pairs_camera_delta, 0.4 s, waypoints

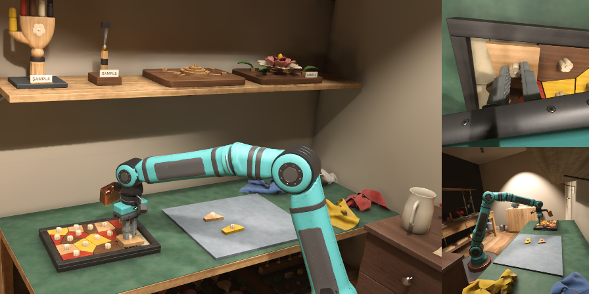R -309 295 1726, -10 95 30, -65 17 -74, 17. Camera 896, 10 -95 -30

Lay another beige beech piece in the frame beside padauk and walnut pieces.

position x=-1 y=+12 z=+4 rotation rx=+0.2 ry=+0.1 rz=+0.0 grip=-17
